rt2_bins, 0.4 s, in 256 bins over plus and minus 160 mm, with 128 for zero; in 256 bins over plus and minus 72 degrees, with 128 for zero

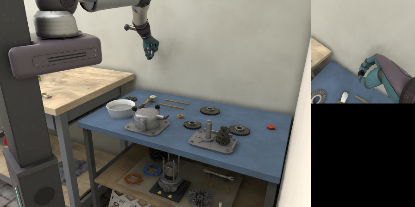R 703 377 240, 0 0 -100, 93 37 0, 13, tips 14 34 123, 24 61 125, 6 62 125, -10 43 56, -22 41 51. Base. Camera -254 -799 572, 60 70 -38, 76 -65 -1

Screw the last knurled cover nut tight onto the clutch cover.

0 126 126 136 128 128 128 255 128 128 128 128 128 128 128 128 128 128 128 128 128 128 128 128 128 128
